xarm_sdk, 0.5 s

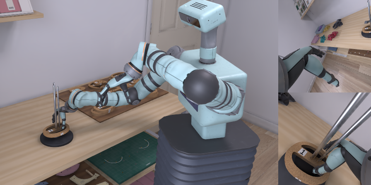R 618 -322 821, 22 11 -97, 48 -88 1, 65, tips 13 0 104, 18 78 105, 4 77 105. L 431 119 1155, 0 0 -100, -100 0 0, 81, tips 13 10 103, 18 -89 104, 3 -90 105. Base. Camera 645 1101 1668, -26 -87 -42, -96 26 6
right.set_servo_cartesian([617.9, -322.0, 821.2, 179.4, -14.4, 28.7])
right.set_gripper_position(681)
right.move_thumb(12.6, 0.1, 104.2)
right.move_index(17.9, 77.5, 105.4)
right.move_middle(3.7, 77.1, 105.4)
left.set_servo_cartesian([431.4, 119.0, 1155.3, -180.0, 0.0, -90.0])
left.set_gripper_position(850)
left.move_thumb(12.8, 10.3, 103.3)
left.move_index(17.8, -89.1, 104.2)
left.move_middle(3.4, -89.6, 105.2)
base.move(0.0, 0.0, 0.0)

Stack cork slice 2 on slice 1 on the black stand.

right.set_servo_cartesian([549.8, -360.7, 843.3, 179.4, -14.3, 28.7])
right.set_gripper_position(673)
right.move_thumb(12.6, 1.3, 104.2)
right.move_index(17.9, 77.2, 105.4)
right.move_middle(3.8, 77.3, 105.4)
left.set_servo_cartesian([431.2, 119.1, 1155.4, -179.9, 0.0, -90.0])
